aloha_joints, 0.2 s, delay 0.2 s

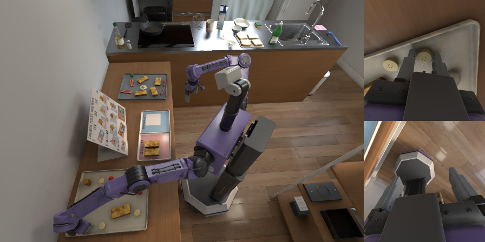R joints 151 53 54 123 -20 -105 91, 379 -191 183, 0 0 -100, 0 -100 0, 94. L joints 129 47 -40 48 32 -81 61, 383 752 22, 0 0 -100, 99 16 0, 36. Torso joints 574. Base. Camera -46 565 1044, 33 -50 -80, -82 -57 2
[2.253, 0.825, -0.697, 0.829, 0.559, -1.413, 1.062, 0.39, 2.632, 0.920, 0.951, 2.144, -0.350, -1.840, 1.590, 1.00, 0.574, 0.000, 0.000, 0.000]

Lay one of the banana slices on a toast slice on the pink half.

[2.246, 0.828, -0.692, 0.829, 0.558, -1.406, 1.059, 0.39, 2.632, 0.920, 0.951, 2.144, -0.350, -1.840, 1.590, 1.00, 0.574, 0.000, 0.000, 0.000]
